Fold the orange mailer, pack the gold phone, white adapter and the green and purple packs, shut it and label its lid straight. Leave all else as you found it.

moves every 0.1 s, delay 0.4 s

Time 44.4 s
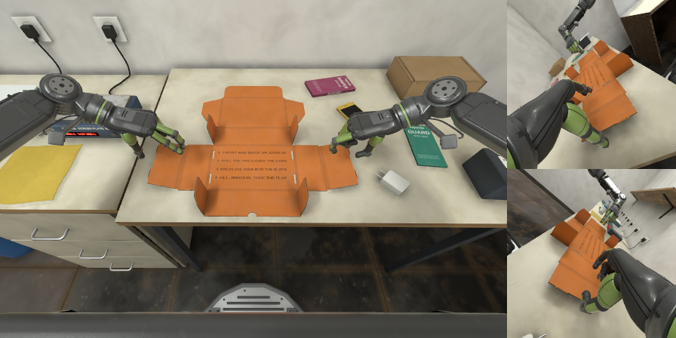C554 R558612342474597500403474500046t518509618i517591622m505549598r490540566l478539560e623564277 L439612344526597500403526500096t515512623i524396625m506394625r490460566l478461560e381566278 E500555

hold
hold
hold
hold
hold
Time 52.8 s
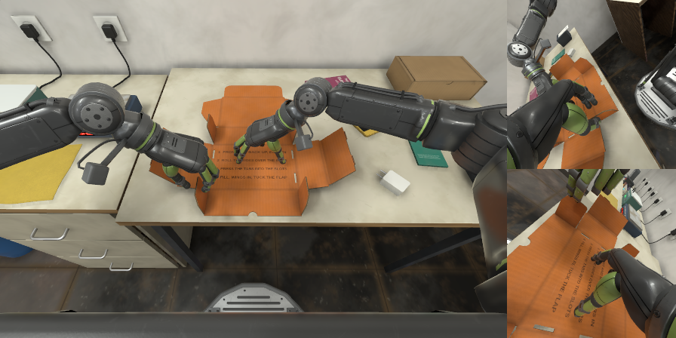C554 R504619342500600500400500509096t515488623i524606624m506607625r490540566l478539560e593562306 L468604314501600500400501499025t515473624i524434626m506433625r490460566l479461560e380559279 E500555

hold
R501501499
R501504499
R501507498
R501509498
R501511498
R502513499499499497500
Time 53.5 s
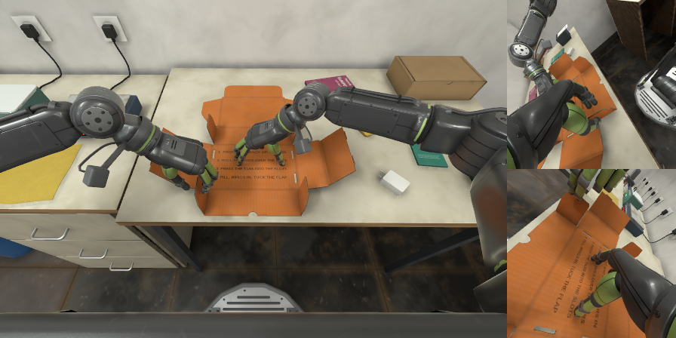C554 R504621343500600500400500509096t515488623i524606624m506606625r490540566l478539560e593563306 L468605314501600500400501499025t515473624i524434626m506433625r490460566l479461560e380559279 E500555

R502514498
hold
Rm499502502
Rm499502503
hold
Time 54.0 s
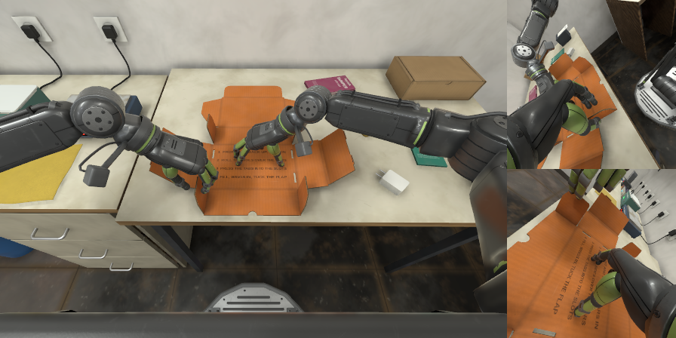C554 R503622343497600501400497508096t515488623i524606624m507605624r490540566l478539560e593565306 L468605315501600500400501499025t515473624i524434626m506433625r490460566l479461560e380559280 E500555

R502514498 L500503501t500495500i500506500m500505500
R502516498m499503502 L500509501
R502517498 L500514500m500505500
R502518498t499501500 L500516500t501500500m500501500
Rm499504502 L499513501t501495499i500504499m500503499r500500499l500500499
Lt500498500i500500499m500501500r499500500l500501500
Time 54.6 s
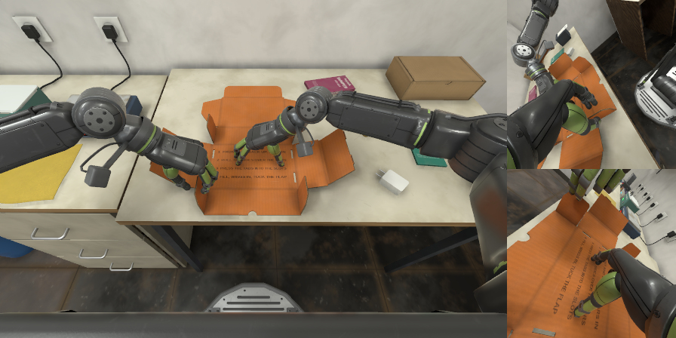C554 R503622344496600502400495508096t515487623i524606624m507605625r490540566l478539560e593566306 L468607315501600500400501499018t515470624i524438626m506437625r490460566l479461560e380560280 E500555

Lt500496499i500502499m500503499r500500499l500500499
Rm498504502 L500500501t499501501i500498501m500500501r500500501l501500500
Rm498505502 Lt500497499i500502500m500502499r500500499
Lt500498501i500503501m500504501r500500501
Lt500496500i500505500m500505500
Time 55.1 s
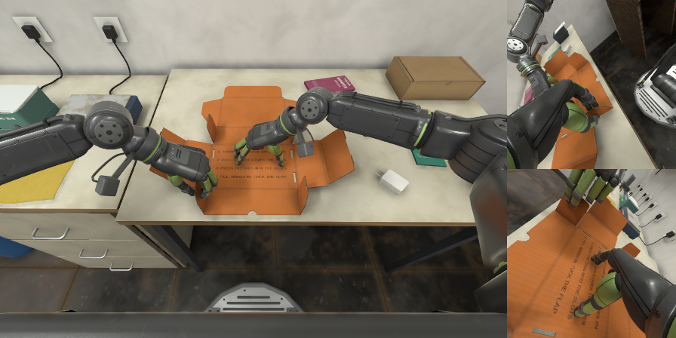C554 R503622344495600502400495508096t515487623i524606624m507605625r490540566l478539560e593566306 L468612315501600500400501499011t515466624i524441625m506440625r490460566l478461559e380562280 E500555

Rm497505502 Li500505500
Rt499502500 Lt500496501i500506500m500506500
Lt500496500
Rm497506501 L499497506t500496499i499502499m500502499r500500499
L501492515t501487495i498505497m500504497r500500497l500500498
L502489522499500500500t502480491i498508495m499507494e509495514
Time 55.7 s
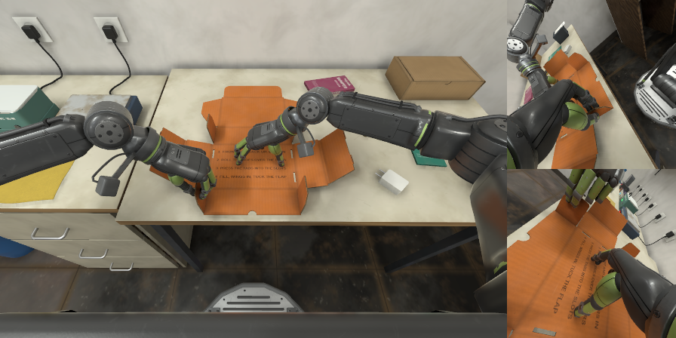C554 R503622344495600502400495508096t515487623i524606624m507606626r490540566l478539560e593566306 L468612315500600500400500499003t515463624i524445626m506445625r490460566l479461559e380562280 E500555

Rt500502500 L502491526t502480491i498510495m499508495r500500497l500500497e510495515
Rt500503500m498504500 L502494528t502480492i497512496m499511495r500500497e511497515
Rt499503500 L502496528501500500500i497511496r500500497l501499498
L501501527t501481492m499512494r500500497l501499498
R501518496t500502501m501501501 L500506527r500500497l501499498
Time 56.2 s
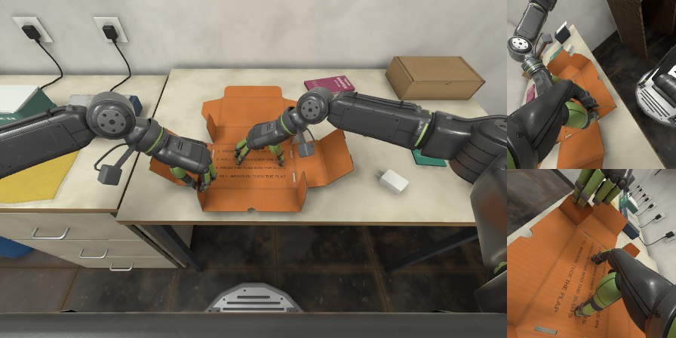C554 R503622344495600502400495508096t515489623i524606624m505607626r490540566l478539560e593566306 L468610319500600500400500499000t516460624i524447625m507447625r490460564l479461558e382561283 E500555

Rm502500501 L499512527
R501519497 L499517525r500499497l500500498
Rm503500501 L499517518
Rm503500501
Rm504499502 L499502497i498509497r499499499l500499498
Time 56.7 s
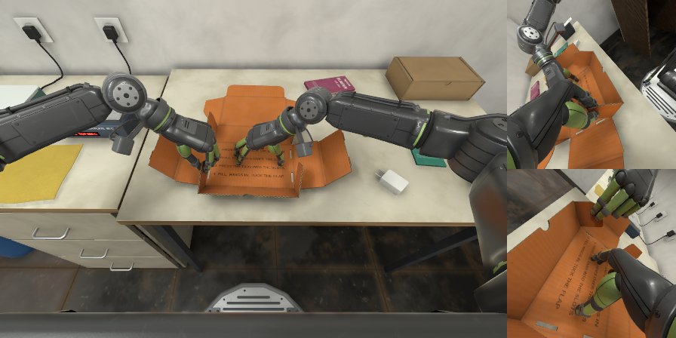C554 R503623344496600503400496509096t515491622i524606624m502609625r490540566l478539560e593566306 L469609332500600499400500500000t517460624i524449625m508447626r490460560l479460554e387562290 E500555

Rm504499502 L499494487
Rm505498502 L498490480
L498490476r500499499
L499493479t501490496i498504498m499506497
Rm505497503 L500497489t500499500i499500500m500499501r500501500
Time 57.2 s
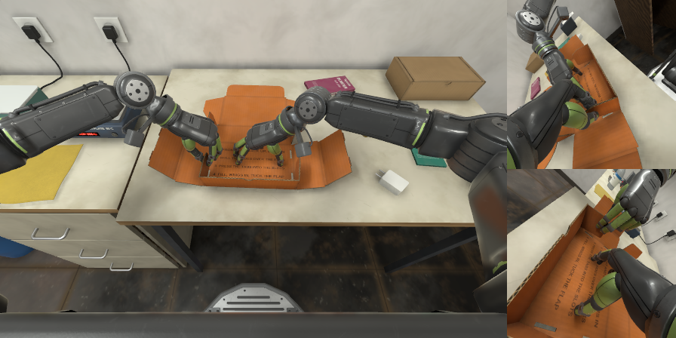C554 R503623344496600502400496509096t516490623i524606624m504608624r490540566l478539560e593566306 L469613339501600500400501500000t515460624i524449625m508447626r490459557l479459552e391564292 E500555

Lt500501500i500498500m500497501r500501501
Rt498503500 Lt501503500i501496500m500495501
Rt497503500m504496503 Lt501510499i501487499m500488499r500500502l500501501
Rm504496503 Lt500516499i500484500m500486499r500501504l500501503
Rt497504501m504495503 Lt500511500i499487500l501503504
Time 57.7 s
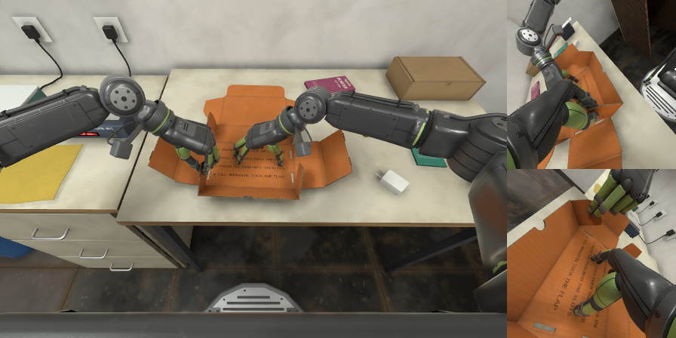C554 R503623345496600502401496510096t517489623i524606624m506608624r490540566l478539560e593566306 L469609329500600500400500500000t515462624i524448626m507447626r490459557l478459551e386562288 E500555

Rt496504501 Lt499504500i499494500m499495500r500500506l501501506
Rm504494503 Lt500499501r500500505
Lr500499503l500500502
Rt496504501 L499489499r500500502l500500502
Rt495504501 L498470497e497485500
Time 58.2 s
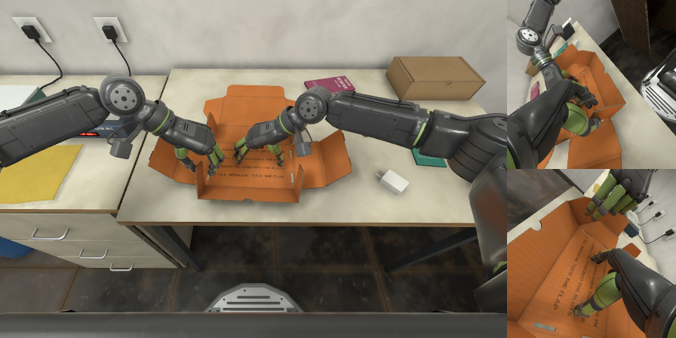C554 R503623345496600503401496510096t517489622i524606624m506608625r490540566l478539560e593566306 L469609329500600500400500500028t515475624i524433625m507432625r490460560l478460554e386562288 E500555

Rm505494502 L498460501t500496499i500501500m500501500e499481503
L499465510t500492498i500503499m500503499r500500499l500500499e505485508
Rt495504500m505493502 L500478524501500500500t500497499i500501500m500501500r500500501l500500501e511492513
L500490537502500500500t500495499i500502500m500502500r500500499l500500499e515495517
L500498545502500500500t501492498i499503499m500503499r500500497l501500497
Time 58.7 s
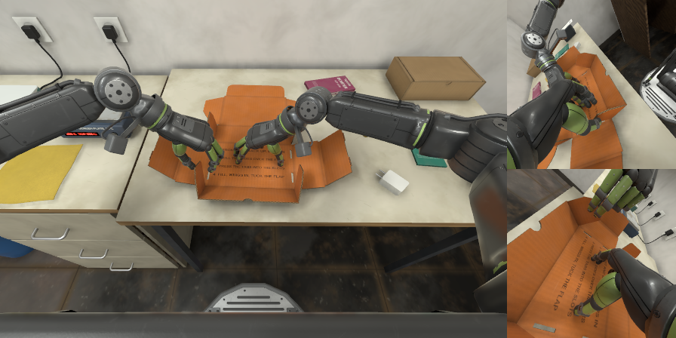C554 R503622345495600503401495510096t517489623i524606624m506608625r490540566l478539560e593566305 L469603329500600500400500500029t515475625i524431625m506431625r490460565l479461559e386559288 E500555

R503520493 L500501548503500500500i499504499m500504499r500500497l501499497
L501500549503500500500t500506502i500499501m500499501r500500502l500500502
R503519493m504492503 L501502549503500500500r500500502l500500503
Rt495504500 L501504547503500500500r500500502l500500502
Rt494504500m504491503 L500507543503500500500m500499500r500500501l500500501
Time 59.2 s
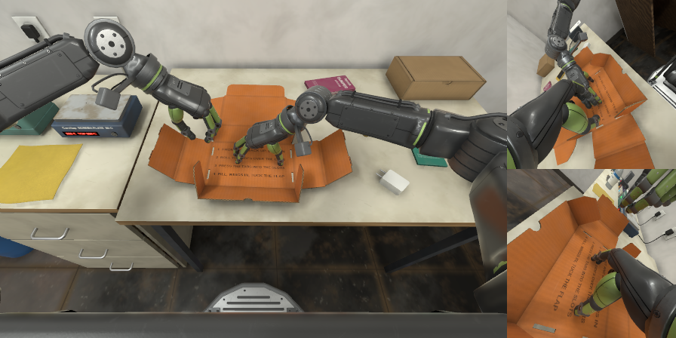C554 R503622345496600503401496510096t516489623i524606624m506608625r490540566l478539560e593565306 L469592343500600502400500500018t515467623i523434625m506434625r490460565l479461558e392554295 E500555

L500515534
L500527522502500501500e517508507
Rm504490503 L499528512e509507503
L499515504e502505499
Rm504489503
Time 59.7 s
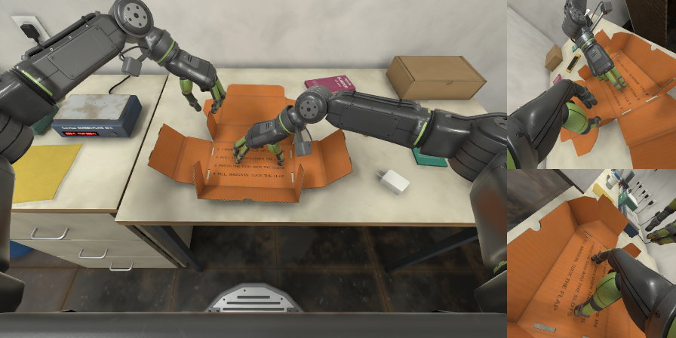C554 R503622344496600502401496510096t516489622i524606624m506608625r490540566l478539560e593565305 L469594368501600507400501500024t515472625i523433626m506433626r490460566l479461559e407556306 E500555

hold
hold
Rm504489503
hold
Rm504488503 L499500501
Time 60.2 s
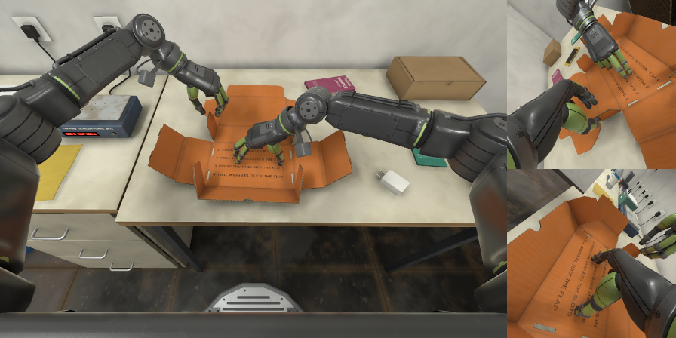C554 R503622344496600503401496510096t515489622i524606624m506608625r490540566l478539560e593565305 L469604374500600508400500500025t515473625i523433626m506433625r490460566l479461560e412559308 E500555

hold
hold
Rm504488504
Rm504487504
L500499500
Rt497503501
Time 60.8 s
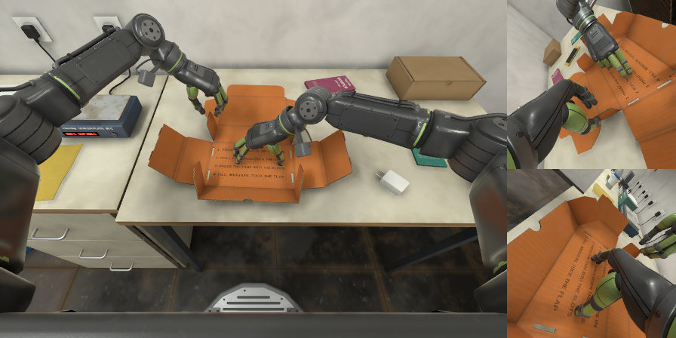C554 R503622344496600503401495510096t514489622i524606624m506607625r490540566l478539560e593565305 L468604375500600508400500500025t515473625i523433626m506433625r490460566l479461560e412559308 E500555

Rm504487503
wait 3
Rt498504501
hold
Rt498504500
hold
hold
Rt499504501
Rm504487502
hold
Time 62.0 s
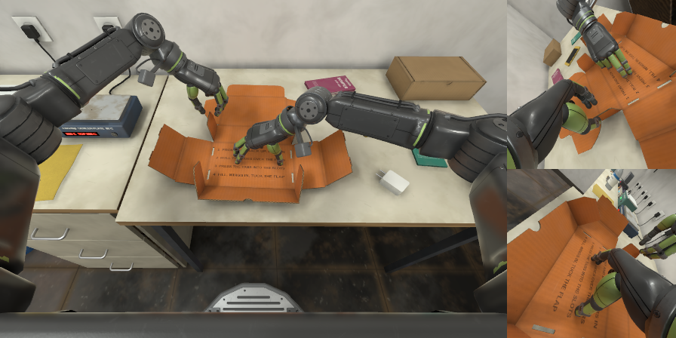C554 R502622344495600503401495510096t514489622i524606624m506607625r490540566l478539560e593566305 L468604375500600508400500500025t515473625i523433626m506433625r490460566l479461560e412559308 E500555

hold
hold
hold
hold
Rt500505501
R504520493t500504501
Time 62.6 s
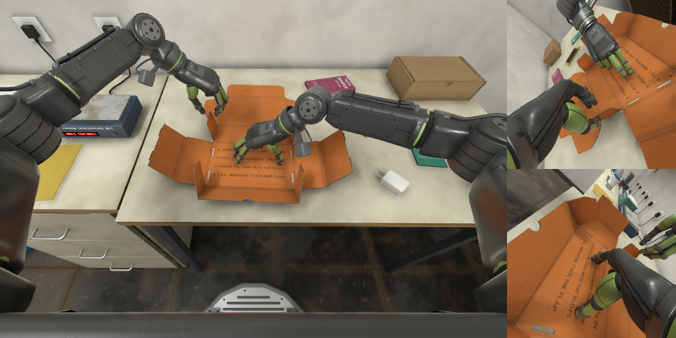C554 R502622344496600503401495510096t515489622i524606624m506606625r490540566l478539560e593566305 L468604375500600508400500500025t515473625i523433626m506433625r490460566l479461560e412559308 E500555

Rm504488503
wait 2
Rm503488504
L500500500t500494500i500506500m500505500
L499506504500501499500
L498514508500503499500m500505500
L499520507500503500500t500496499i500503499m500502499
L500521503t500499500i500501500m500502500
L500513500
L500504500
L500500500
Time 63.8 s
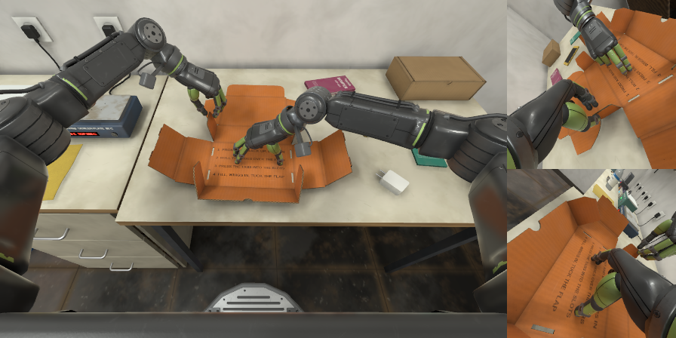C554 R502622345495600503401495510096t515489622i524606624m507606625r490540566l478539560e593566305 L468609377501600508400500503013t515467625i523439626m506438625r490460566l479461560e416561309 E500555

Lt500495500i500506500m500505500
Rt500504501 Lt500494500
Lt500494500i500507500m500505500
Lt500494500i500506500m500505500
Rm503489503 L500499499t500498499i500504499m500505500
L500495492502500500500t500491496i499505497m500503498r500500499l500500499
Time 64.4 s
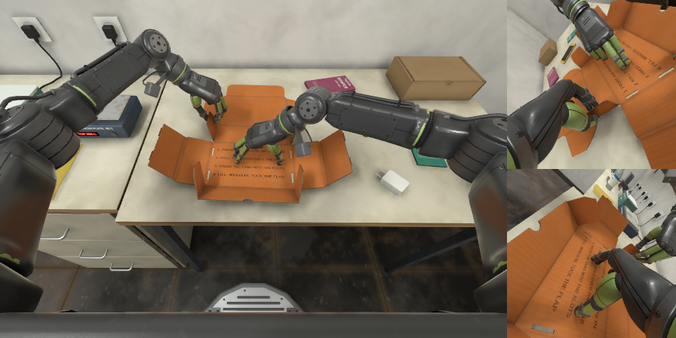C554 R502622345495600503401495510096t515489622i524606624m507606625r490540566l478539560e593566305 L468613377501600508400500503008t515465625i524442626m506442625r490460566l479461560e416563309 E500555

L500490484505500500500t501482493i498508496m499505496r500500497l501500497
L500489479507500499500t503475490i497510496m499507495
L500490477507500499500t504477491i497510496r500500497e471498484
L500493475506500499500i497511495r500500497l501500497e474497485
L501496474506500500500t504479491i498512495r500500497e476498484
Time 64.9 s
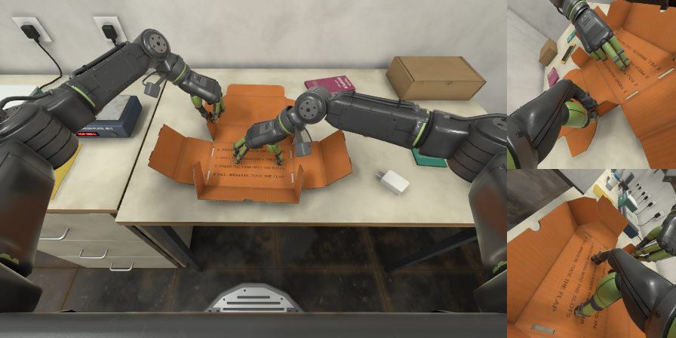C554 R502622344495600503401495510096t515489622i524606624m507606625r490540566l478539560e593566305 L468612376500600510400500503000t515462625i524447626m507447626r490460566l478461560e414563308 E500555

Rm500489502 L501501474505500500500r500500497e478501483
R505520494t501503500 L500505474505500499500r500500497l500500498
Rm499489502 L499510475505501499500
Rt501504501m499489503 L499514476505501500500
L500519478505500500500t506478491r500499498l500499498
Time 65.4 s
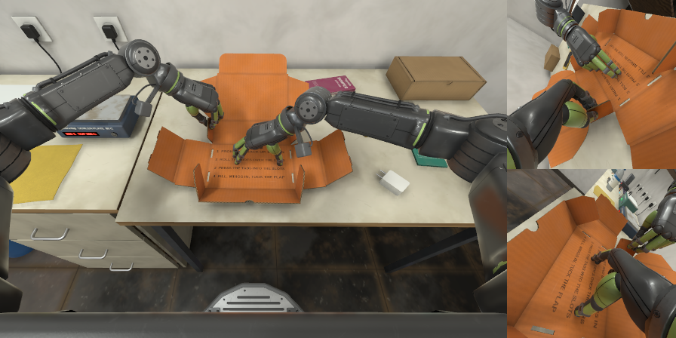C554 R502622344495600503401495509096t515489623i524606624m509606625r490540566l478539560e593566305 L468608364500597524400500503000t514459624i524447626m506447624r490460561l480461555e397563298 E500555

L500521481504500500500
Rt503505501m500489504 L499517488502500500500
L499511496t506478491i496512495r499499499l500499499
L500507500
Rt504504501
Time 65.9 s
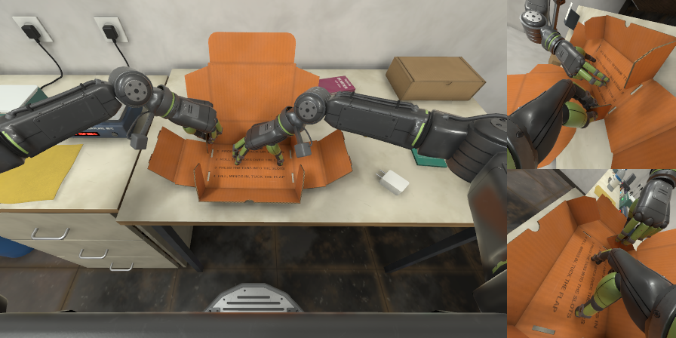C554 R502623344496600503400495508096t514488622i524606624m507606624r490540566l478539560e593566306 L468613354502593536400501503000t513459624i525447626m506447624r491460558l479460552e389565290 E500555

Lt507479491r500498499l500499500
Rt504503501
hold
Rt505503501 Lt507474488i497516493m499509496
Rm500488503 Lt508466481i496520490m499513493
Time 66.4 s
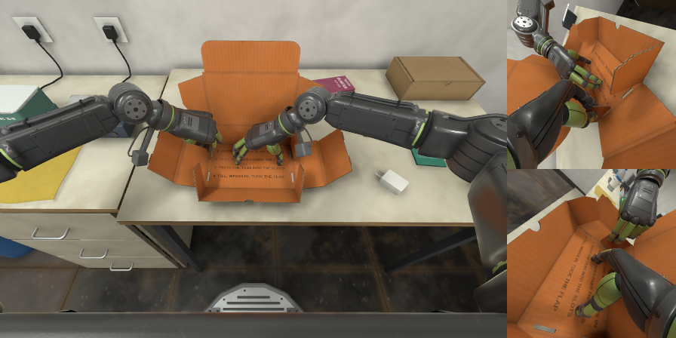C554 R502623344496600503400495508096t514490622i524606624m506607625r490540566l478539560e593566306 L468615352502593538400501503000t514459624i523446626m506447624r490459557l478459551e388566289 E500555

L500507501t509465480i495521489m499514493
L500508501
Rt505504501 L499508501t508465480
Rt506504501
L499507503
hold
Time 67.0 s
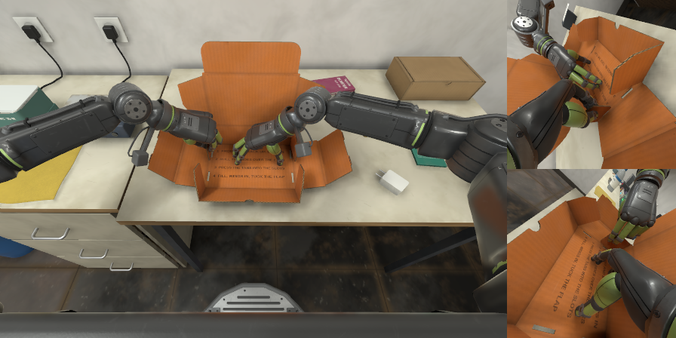C554 R502623344495600503400495508096t514489622i524606624m507607625r490540566l478539560e593566306 L468615352502593538400501503000t515458624i523447626m507447624r490457556l478458551e388566289 E500555

Rt506503501
Rm500487503
Rt506503501
Rm500488504 Li495522489
R505510496
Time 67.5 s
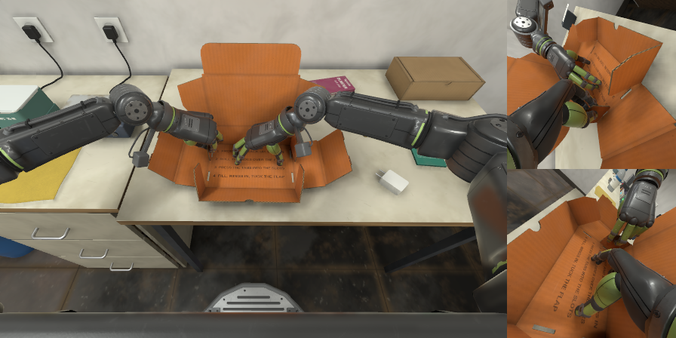C554 R502623345495600503400495508096t515489622i524606624m506606625r490540566l478539560e593566306 L468615352502593537400501503000t514458624i523446626m502447624r490457556l478458551e388566289 E500555

R505489496
R504468498t501500501m502487503 L499506503499500501500
R502451500500500498500t496497500m501497499e504472503
R504452497502500501500t495496500m500508497e509474499 L499505500i495523488
R508463493505500503500m500511497
R514474490508499505500
R519485488512498508500
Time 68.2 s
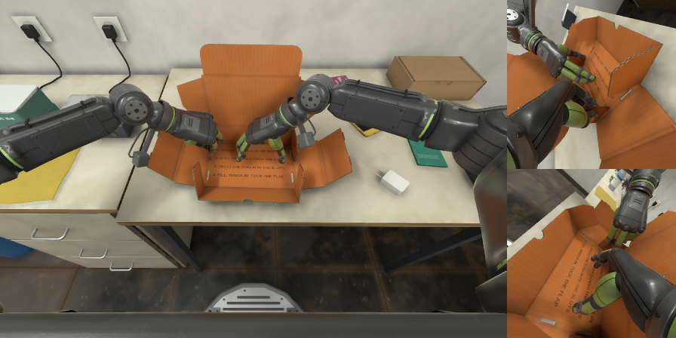C554 R504611343499600501400499508095t519490624i524606624m506595629r490540566l478539560e594559306 L468616351502593537400501504000t514458624i523446626m502447624r490457556l478458551e388566288 E500555

R523493486514498510500
R524496484514498510500
R524497484514498510500
R523497485515498511500
R523498484515497511500
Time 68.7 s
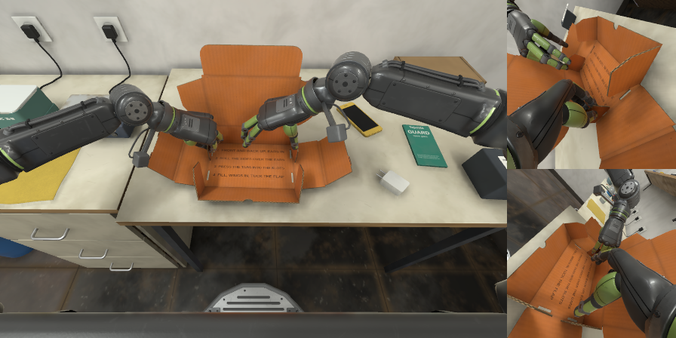C554 R510599339489598516401488505096t515488623i524606624m506606626r490540566l478539560e604555300 L468616351502593538400501504000t514458624i523446626m502447624r490457556l478458551e388566288 E500555

R523498484515497511500 Lt508466481i495524487m503515492
R523498484515498511500
R522498485514498510500
R518498488512498508500 Lm500513494
R510499494507499504500
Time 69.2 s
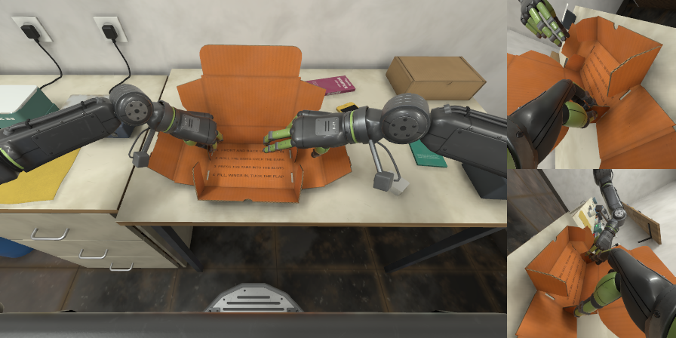C554 R522597332469586541405469495096t515488623i524606624m506606626r490540566l478539560e622560279 L468616351502593538400501504000t514458624i523446626m502447624r490457556l478458551e388566288 E500555

R502499498503499501500
R499499500
hold
hold
Li494525486
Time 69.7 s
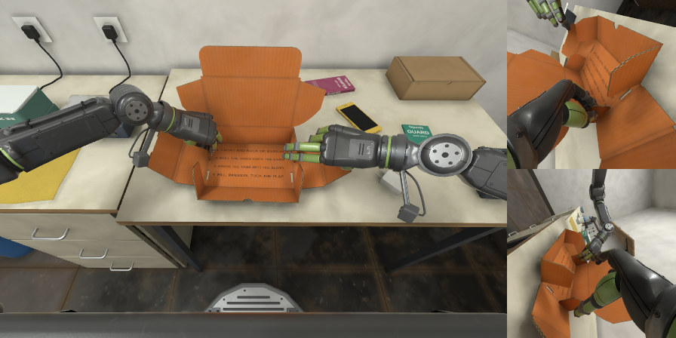C554 R531595327458572555410457487096t515488623i524606624m506606626r490540566l478539560e631561260 L468616352502593538400501503000t515458624i524446626m505447624r490457556l478458551e388566288 E500555

hold
R499500499
R498500499
hold
R499500500
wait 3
